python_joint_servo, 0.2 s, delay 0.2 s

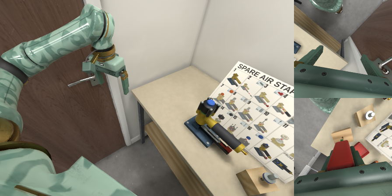R joints 100 91 -89 134 -124 115 -109, 312 -379 227, 0 0 -100, 91 41 0, 42. L joints 67 67 -46 123 145 -142 107, 383 327 254, 0 0 -100, 0 100 0, 110. Torso joints 354. Base. Camera 130 39 570, 60 33 -73, 49 -87 0
right.servo_j([1.752, 1.589, -1.559, 2.337, -2.170, 2.000, -1.900])
right.gripper.move(0.042)
left.servo_j([1.176, 1.176, -0.806, 2.149, 2.532, -2.470, 1.865])
left.gripper.move(0.110)
torso.move(0.354)
base.move(0.000, 0.000, 0.000)

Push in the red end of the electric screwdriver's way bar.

right.servo_j([1.891, 1.331, -1.522, 2.266, -2.108, 2.153, -1.460])
right.gripper.move(0.032)
left.servo_j([1.213, 1.153, -0.838, 2.205, 2.463, -2.410, 1.892])
left.gripper.move(0.070)
base.move(0.000, 0.000, 0.001)
